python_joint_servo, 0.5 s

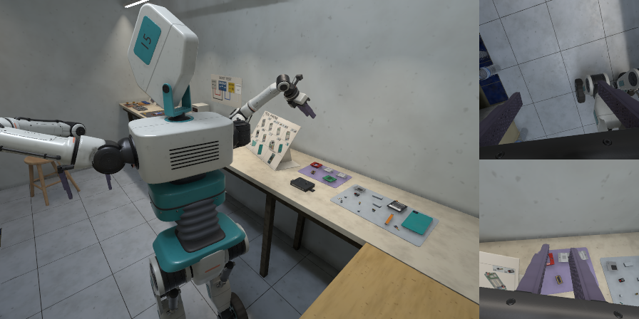R joints 84 29 50 120 111 96 -41, 99 -717 1157, -8 -76 -64, -99 10 0, 34. L joints -7 112 5 138 104 -72 48, 289 326 915, 0 0 -100, 0 -100 0, 128. Torso joints 319. Base. Camera -714 253 1446, 76 -50 -42, -54 -84 2
right.servo_j([1.461, 0.503, 0.869, 2.097, 1.943, 1.672, -0.714])
right.gripper.move(0.034)
left.servo_j([-0.116, 1.963, 0.087, 2.409, 1.812, -1.262, 0.840])
left.gripper.move(0.128)
torso.move(0.319)
base.move(0.000, 0.000, 0.000)

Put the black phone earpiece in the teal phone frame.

right.servo_j([1.458, 0.501, 0.868, 2.097, 1.942, 1.671, -0.712])
left.servo_j([-0.113, 1.960, 0.082, 2.408, 1.809, -1.261, 0.839])
base.move(-0.044, 0.005, -0.217)
